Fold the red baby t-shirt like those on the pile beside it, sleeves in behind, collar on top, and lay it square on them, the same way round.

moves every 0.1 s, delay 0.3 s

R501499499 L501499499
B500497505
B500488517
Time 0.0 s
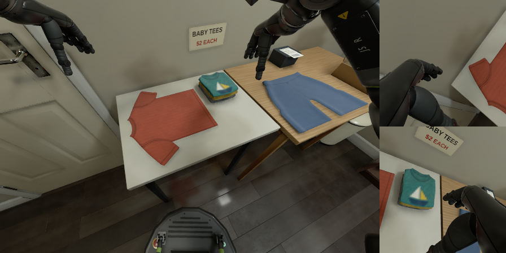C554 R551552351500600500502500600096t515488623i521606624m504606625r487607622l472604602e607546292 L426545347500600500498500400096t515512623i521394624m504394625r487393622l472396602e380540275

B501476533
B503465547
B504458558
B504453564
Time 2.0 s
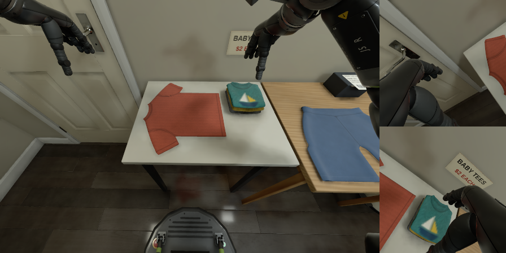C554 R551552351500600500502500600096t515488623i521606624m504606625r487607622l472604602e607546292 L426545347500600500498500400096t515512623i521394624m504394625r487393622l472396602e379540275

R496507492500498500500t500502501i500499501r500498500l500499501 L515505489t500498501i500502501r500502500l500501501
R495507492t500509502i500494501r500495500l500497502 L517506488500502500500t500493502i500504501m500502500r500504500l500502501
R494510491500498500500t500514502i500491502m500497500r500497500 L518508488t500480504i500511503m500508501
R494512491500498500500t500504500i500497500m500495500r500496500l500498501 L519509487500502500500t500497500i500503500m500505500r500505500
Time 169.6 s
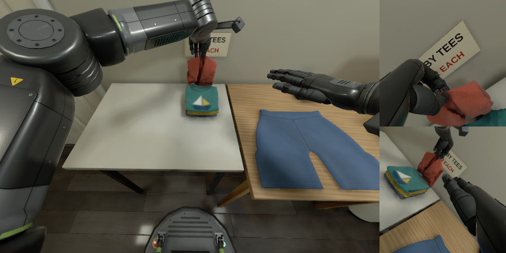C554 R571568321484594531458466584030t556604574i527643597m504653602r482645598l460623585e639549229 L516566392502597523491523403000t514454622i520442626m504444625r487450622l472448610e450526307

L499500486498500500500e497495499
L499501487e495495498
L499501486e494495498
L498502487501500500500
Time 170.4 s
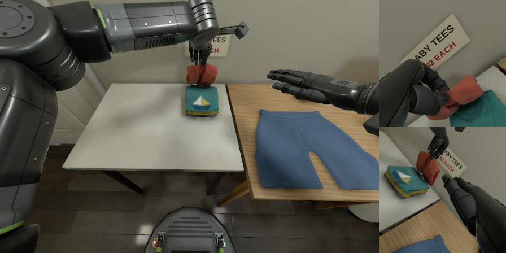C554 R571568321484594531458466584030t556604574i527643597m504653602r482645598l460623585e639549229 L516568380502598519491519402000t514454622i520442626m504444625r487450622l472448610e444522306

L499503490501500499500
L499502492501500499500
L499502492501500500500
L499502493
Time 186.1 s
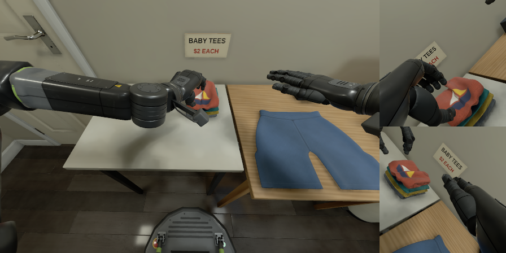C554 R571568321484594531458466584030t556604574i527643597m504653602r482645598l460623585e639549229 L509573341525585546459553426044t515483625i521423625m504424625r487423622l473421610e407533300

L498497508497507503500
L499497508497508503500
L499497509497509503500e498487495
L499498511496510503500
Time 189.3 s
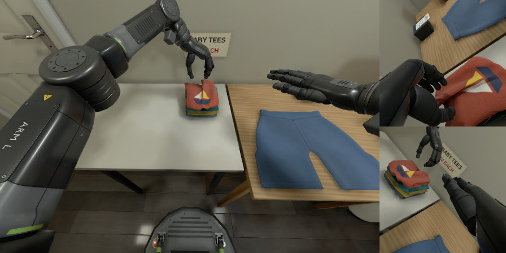C554 R571568321484594531458466584030t556604574i527643597m504653602r482645598l460623585e639549229 L512577375503600500400503499041t515481625i521425625m504426625r487424622l472423610e451538310

L501506500500500501500
L501506500t500502500i500498500m500498500r500498500l500498500
L501507499500500501500t500502500i500498500
L501508499500500501500t500502500i500498500m500498500r500498500l500498500
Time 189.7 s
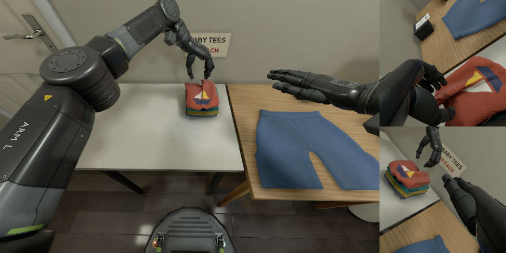C554 R571568321484594531458466584030t556604574i527643597m504653602r482645598l460623585e639549229 L512578375503600500400503498042t515481625i521425625m504425625r487424622l472422610e452538310

L501509499500500502500t500503500i500498500m500498500r500498500l500497500
L501509499i500498500
L500509499
L499510499
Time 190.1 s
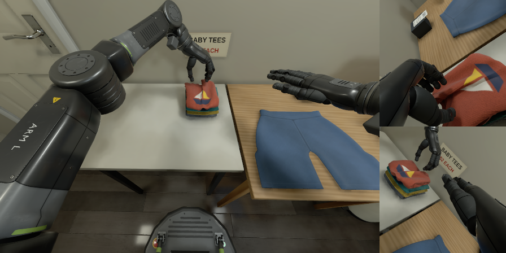C554 R571568321484594531458466584030t556604574i527643597m504653602r482645598l460623585e639549229 L513581376502600500400502499046t515483625i521423625m504423625r487422622l472421610e454540310

L499509499
L500509498
L500508498
L499507499
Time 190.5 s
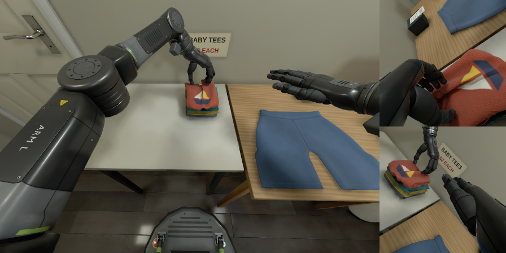C554 R571568321484594531458466584030t556604574i527643597m504653602r482645598l460623585e639549229 L513586376500600500400500498049t515485625i521421625m504421625r487421622l472418610e455542310

L499506499
L499504498t500502500i500498500m500498500r500497500l500498499
L500502498t500503500m500497500
Li500498500
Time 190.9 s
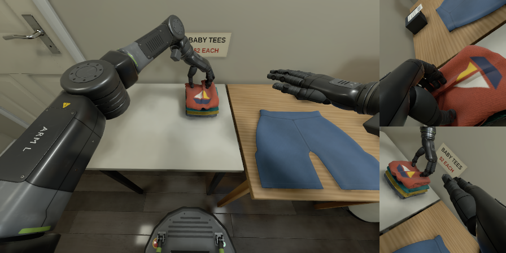C554 R571568321484594531458466584030t556604574i527643597m504653602r482645598l460623585e639549229 L513590376500600500400500498050t515486625i521421625m504421625r487421622l472418610e455545310

L501500499t501504500i500497500m500497500r500497500l500497500
Ll500498500
Lt501506499i500496500m500496500r500496500l500496500
L500499499l500498500
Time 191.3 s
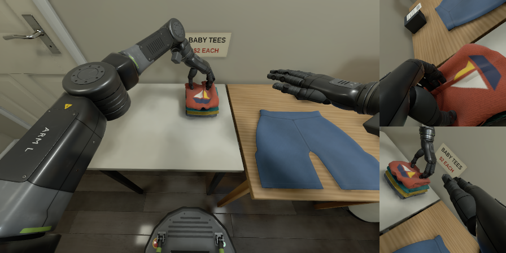C554 R571568321484594531458466584030t556604574i527643597m504653602r482645598l460623585e639549229 L514591376500600500400500498054t515488625i521419625m504419625r487418622l472416609e455545310

Lt500507499i500495500m500496500r500496500l500497500
L501499498t500505500i500497500
Lt500507500i500495500m500496500r500496500l500496499
L500500498i500497500l500498500
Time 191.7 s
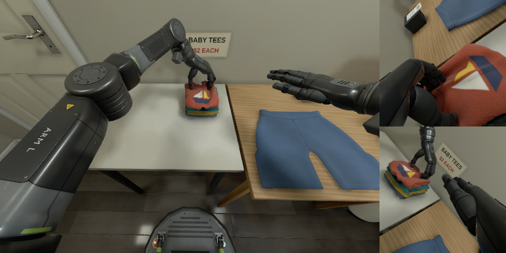C554 R571568321484594531458466584030t556604574i527643597m504653602r482645598l460623585e639549229 L514591376500600500400500499062t516493624i521416625m504415625r487415622l472412609e456546310

L500500499t500506500i500495500m500495500r501495500l500496499
L501500499i500497500r501497500
Lt499506500i500496500m500496500r500496500l500496498
L500499498i500497500
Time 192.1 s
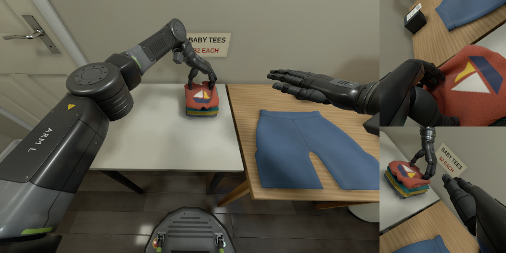C554 R571568321484594531458466584030t556604574i527643597m504653602r482645598l460623585e639549229 L515591376500600500400500499073t515499624i521411626m504411625r487411622l472409608e456546310

Li500497500l500498499
Lt500501500i500497500
Lt500499500i500499500r500501500l500498499
Lt500492501i500503500m500502500r500506500l500502501
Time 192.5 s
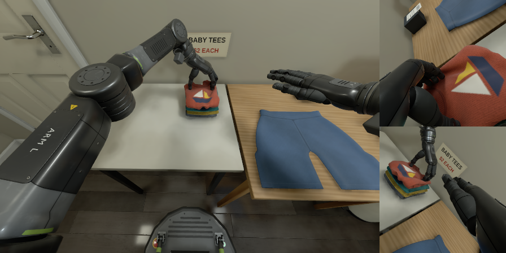C554 R571568321484594531458466584030t556604574i527643597m504653602r482645598l460623585e639549229 L516592376500600500400500499083t515505624i521407626m504407625r487406622l472407608e457546310

Lt501486502i499507501m500504500
Lt501481502i499509501m500505500
Lt501487501i500506500r500502500l500502500
Lt500495500r500502500
Lt500502499i500499499r500503500l500502500
Lt500502499i500500499m500502500r500504500l500503500
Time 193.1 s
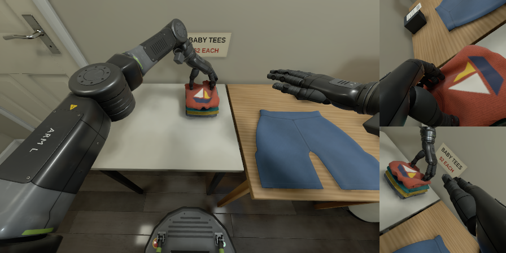C554 R571568321484594531458466584030t556604574i527643597m504653602r482645598l460623585e639549229 L516592376500600500400500498069t515494626i521411626m504410625r487411622l473409609e457546310

Lr500504500
Li500502500m500503500r500504500l500504500
Li500502500m500503499r500504500l500504500
hold
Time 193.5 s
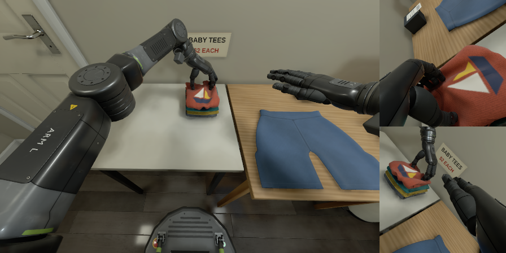C554 R571568321484594531458466584030t556604574i527643597m504653602r482645598l460623585e639549229 L516592376500600500400500499063t515491625i521414625m504412625r487415622l473413609e457546310

L500500499t500501500i501500500m500501500r500501500l499500500
Lt500505500i500495501m500495501r500494500l499494500
L501500499t500506499i500494500r500491500l500491499
L500500499t500511499i500489500m500488500r500484500l500486497
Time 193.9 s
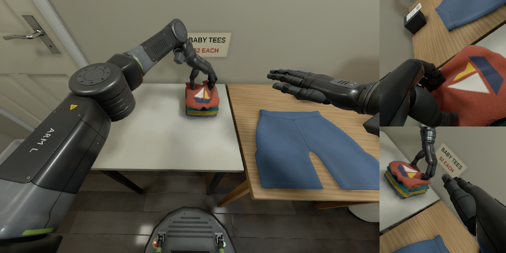C554 R571568321484594531458466584030t556604574i527643597m504653602r482645598l460623585e639549229 L516592376500600500400500498060t515491625i521416625m504416625r487419622l473418609e457546310

L500501498t499506500i500495500m500495500r500492500l501495499
L500501499t499511500i500492500m500492500r500491499l500495498
Lt500506500i500497500m500498500r500498499l500498499
L500501499t500511498i500492499m500493499r500493500l500494497
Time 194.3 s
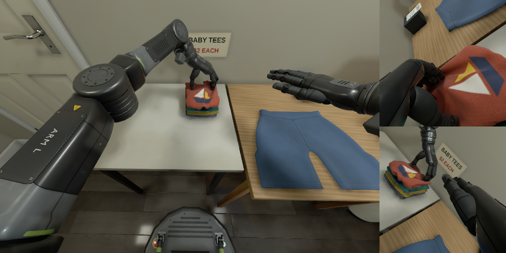C554 R571568321484594531458466584030t556604574i527643597m504653602r482645598l460623585e639549229 L516592376500600500400500499076t515498624i521407626m504407626r487407622l472406607e459546310

L500501499t500510498i500492499m500494500
L500501499t500511497i500491498m501492499r500495500l499493497
L499501499m501495500
Li500499500m500498500
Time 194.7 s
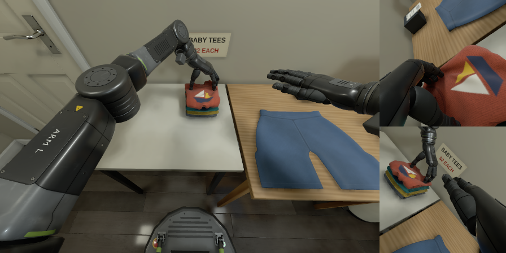C554 R571568321484594531458466584030t556604574i527643597m504653602r482645598l460623585e639549229 L517592376500600500400500498089t515505624i521401626m504402625r487400622l473403606e460546310

L499498498t501502499i500502501m500499500r500499500
L499495498
L499492499t501500500m500499500r500499500l500499500
L499489499t501499500
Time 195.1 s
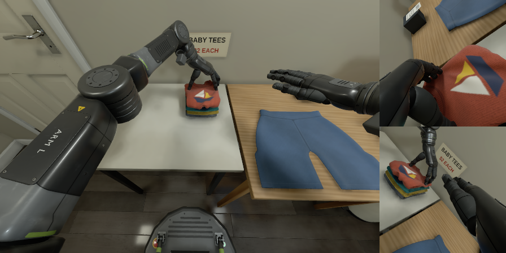C554 R571568321484594531458466584030t556604574i527643597m504653602r482645598l460623585e639549229 L517593376500600500400500499096t514514622i521394624m504396625r487397622l472398604e461546309

L500487498t500498501i500499500r500499500
L499486498t500497501l500499499
L498485498
L498485497t500498501
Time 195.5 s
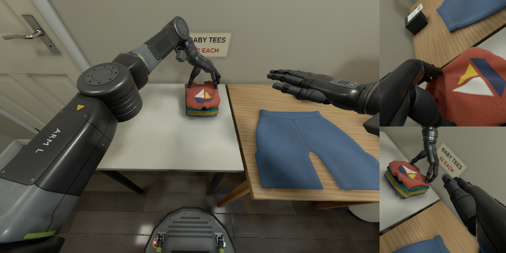C554 R571568321484594531458466584030t556604574i527643597m504653602r482645598l460623585e639549229 L517590376500600500400500498096t516514622i521397625m504395625r487396622l472398604e462545309

L497485497
L495485498
L495486497
L494486497
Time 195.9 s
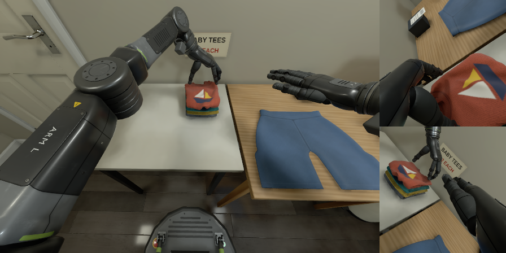C554 R571568321484594531458466584030t556604574i527643597m504653602r482645598l460623585e639549229 L517584376500600500400500499096t515511623i521397625m504395625r487395622l473400605e463542309

L493486497
L493488497e492491500
L494490497e493492499
L494491497
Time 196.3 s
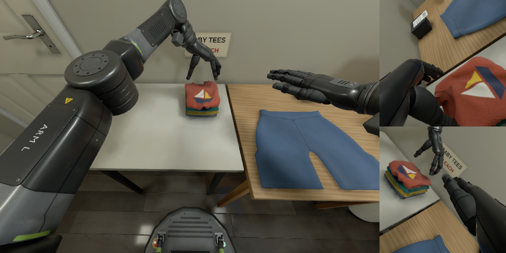C554 R571568321484594531458466584030t556604574i527643597m504653602r482645598l460623585e639549229 L515578376500600500400500499096t515511624i521397625m504395625r487395622l473400605e461539309

L496494497500500500500
hold
hold
hold
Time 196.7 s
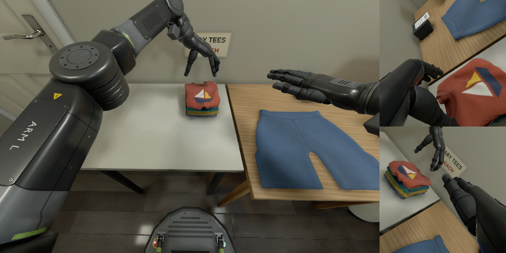C554 R571568321484594531458466584030t556604574i527643597m504653602r482645598l460623585e639549229 L513574375500600500400500498096t515511624i521397625m504395625r487395622l473400605e458536309

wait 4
L500499495t500497501i500501500m500501500r500501500l499497499
L500499491t500492502i500503501m500503500r500502500l499498499
L499499489t500498501i500499500m500501500
L499499488t500490502i500503500m500504500r500503500l500502501
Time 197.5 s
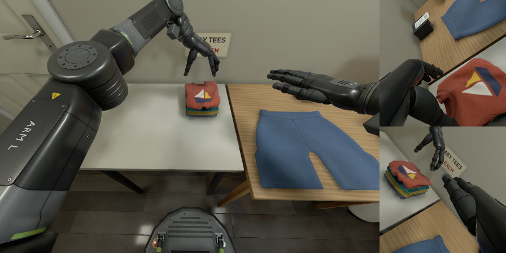C554 R571568321484594531458466584030t556604574i527643597m504653602r482645598l460623585e639549229 L513574375500600500400500498096t515511624i521397625m504395625r487395622l473400605e457536309

L500500487t500501499i500498499l500499500
L500501486t500498500m500501500r500504500l500503501
L500501485t500486502i500502501m500504501
L499501485t500499499i500497498m500505500r500504500
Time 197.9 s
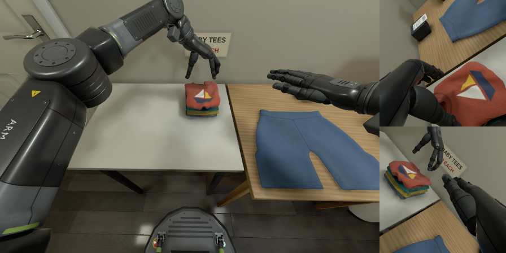C554 R571568321484594531458466584030t556604574i527643597m504653602r482645598l460623585e639549229 L514574371500600500400500498088t515504625i521402627m504398625r487398622l472399604e449535310

L500502485t500502499r500503500l500501500
L500503486500500500500t499508497i500498498m500504499r500505500l500501501
L501504486t500500499i500503500m500503500
L500504486i500505500m500505500r500505500l499501501
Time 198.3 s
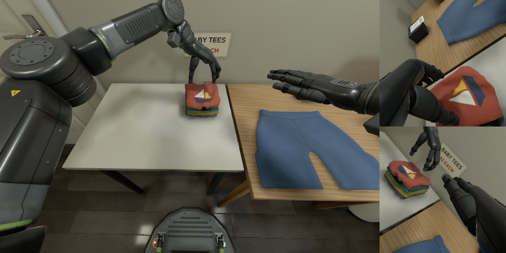C554 R571568321484594531458466584030t556604574i527643597m504653602r482645598l460623585e639549229 L514576365500600500400500498078t515497626i521404627m504403625r487402622l473405607e441534309

L500505486t500495500i500505500r500504500l500502501e490499498
L500505488t500495500i500504500m500504500r500504500l500503501e492498498
L501506488i500505500e494499499
L501508489t500491500i500505500m500503500r500502500l500501500
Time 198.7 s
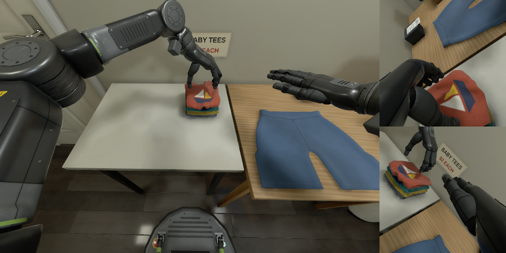C554 R571568321484594531458466584030t556604574i527643597m504653602r482645598l460623585e639549229 L514578359500600500400500498078t515500624i521406626m504408625r487408622l472406608e435534309

L501509490t500499500i500501500m500502500
L500511491t500497500i500501500r500502500l500501500
L500512493t500502500i500501500r500501500
L499512496
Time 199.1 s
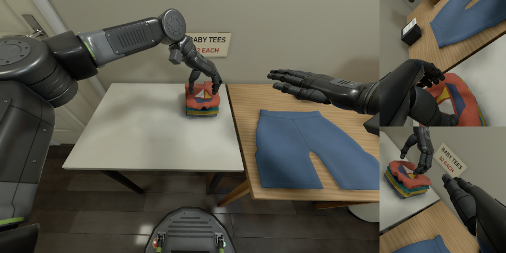C554 R571568321484594531458466584030t556604574i527643597m504653602r482645598l460623585e639549229 L515581355500600500400500498066t515493625i521412625m504412625r487411621l473409608e432534308

L499511498l500501501
L499510499
L499509499l500500501
L499508499
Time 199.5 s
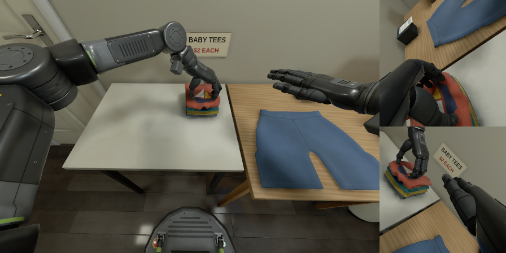C554 R571568321484594531458466584030t556604574i527643597m504653602r482645598l460623585e639549229 L515586353500600500400500498066t515493625i521412625m504412625r487412621l473410609e430536308

L499507499
L499506499t500502500i500498500m500499500r500498500l500497499
Lm500498500
L499501499t500504500i500497500m499497500r500497500l500496499
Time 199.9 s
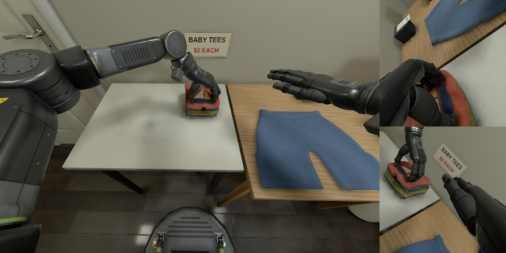C554 R571568321484594531458466584030t556604574i527643597m504653602r482645598l460623585e639549229 L515591353500600500400500498066t515494625i521413625m504412625r487412621l473412610e429539309

Lt500504500i500497500m499496500l500497499
L500500499t500504500
Li501498500
L499500499t500504500i501496500m500496501r500497500l500498499
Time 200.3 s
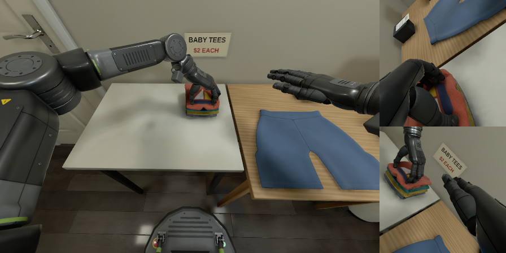C554 R571568321484594531458466584030t556604574i527643597m504653602r482645598l460623585e639549229 L515592353500600500400500498070t515496625i521411625m504411625r487410622l473409608e429540309

Lt500504500m500496501
Lt500506499i500495499m500494500r500496500l500497499
Lm500494500
Lt501506499i500495500m501493500r500497500l499495498
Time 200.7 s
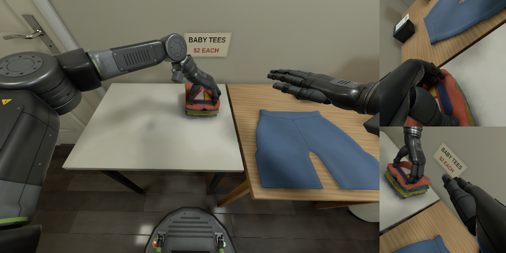C554 R571568321484594531458466584030t556604574i527643597m504653602r482645598l460623585e639549229 L516592353500600500400500498076t515499625i521407626m504408625r487408622l473407608e430540309

L500500499i500496500m501494500
Lt501504500m501494500r500497500l500497499
L499500499t500503500m500495499r500497500l500498499
L499500499
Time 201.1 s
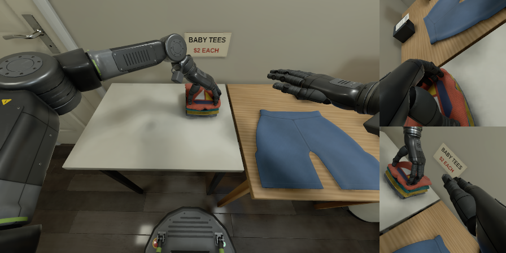C554 R571568321484594531458466584030t556604574i527643597m504653602r482645598l460623585e639549229 L515592353500600500400500498087t515505624i521402625m504403626r487404622l472404606e429540309

hold
Lt500499500i500501500
L499497499m500499500
L499493499i499500501
L499490499t500499501e502492499
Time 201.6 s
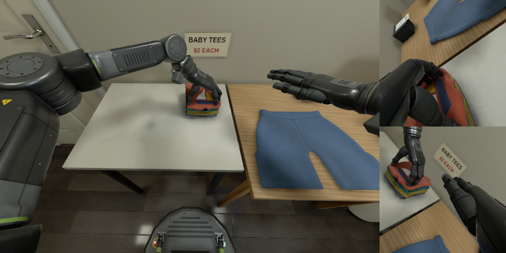C554 R571568321484594531458466584030t556604574i527643597m504653602r482645598l460623585e639549229 L516593353500600500400500498094t515508624i521401625m504399625r487401622l473403606e429540309

L499489499m499500500r500499500l500498499
L500487499i500501500m500502501
L499487499t500499500i501500500r500498500l500497499
L499486500
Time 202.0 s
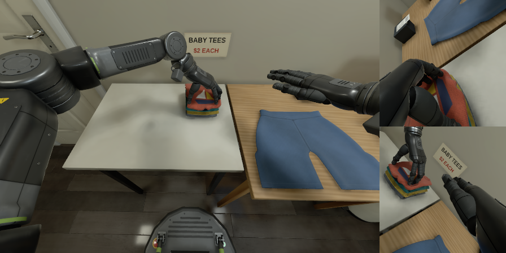C554 R571568321484594531458466584030t556604574i527643597m504653602r482645598l460623585e639550229 L515590353500600500400500498093t515507624i521400626m504398625r487401622l473402606e429539309

L498486500t500501500i500498500m500499500r500498500
L496487499
L494487499t500502500i500498500m500498500r500498500l500498499
L492487500
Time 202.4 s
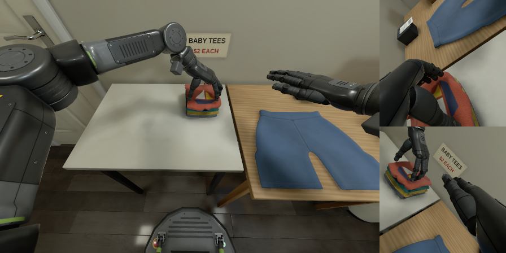C554 R571568321484594531458466584030t556604574i527643597m504653602r482645598l460623585e639549229 L515585353500600500400500498091t515506625i521400626m504400626r487399622l472400605e430536308

L491487500t500502500i500498500m500498500r500498500
L490488500
L489489500t500502499i500498499m500498499l500499500
L489491500t500501500m500499500r500499500e494494497
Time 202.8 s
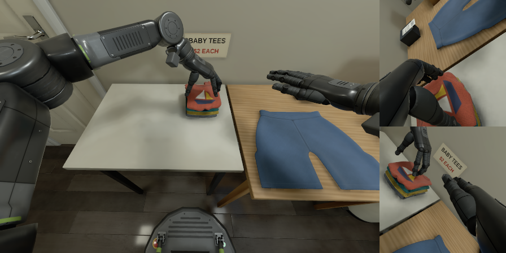C554 R571568321484594531458466584030t556604574i527643597m504653602r482645598l460623585e639549229 L513580353500600500400500498095t515508624i521399626m504398626r487397622l472398604e429534308

L490492500i500499500m500499500
L491493500i500499500
L492494500
L495496500
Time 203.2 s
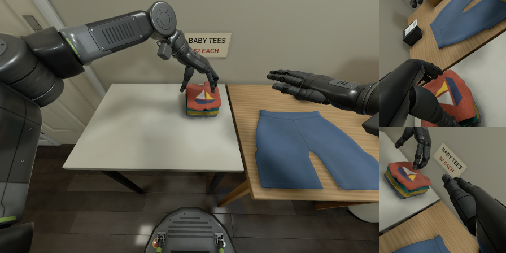C554 R571568321484594531458466584030t556604574i527643597m504653602r482645598l460623585e639549229 L509576353500600500400500498096t515510624i521397625m504396625r487396622l473399604e426532307

hold
L499499499
hold
hold
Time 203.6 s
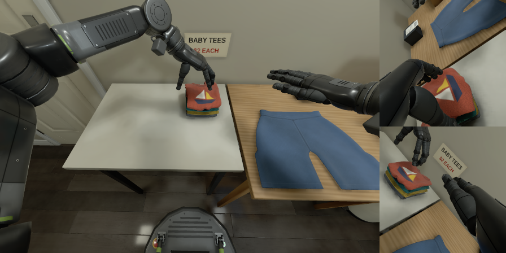C554 R571568321484594531458466584030t556604574i527643597m504653602r482645598l460623585e639549229 L507574354500600500400500498096t515510624i521396625m504396625r487396622l473399604e424531306

hold
hold
L499499500
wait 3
L496499501
L493499503
L490500504500499500500
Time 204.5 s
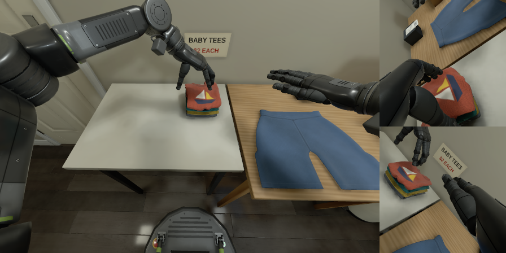C554 R571568321484594531458466584030t556604574i527643597m504653602r482645598l460623585e639549229 L507574354500600500400500498096t515510624i521396625m504396625r487396622l473399604e424531306

L489501505
L488502506
L487503506
L487504506500499500500
